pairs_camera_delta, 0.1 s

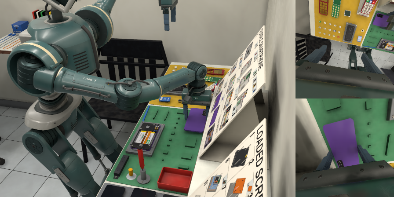R 198 77 1285, 9 86 50, -95 -8 30, 76. L 99 -330 1397, 7 86 51, -29 51 -81, 110. Base. Camera 759, -7 -86 -51

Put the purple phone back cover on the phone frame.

R: position x=-20 y=-15 z=-12 grip=-3 | L: position x=+0 y=+0 z=+0 | base forward=+0 left=+0 turn_left=+0.0
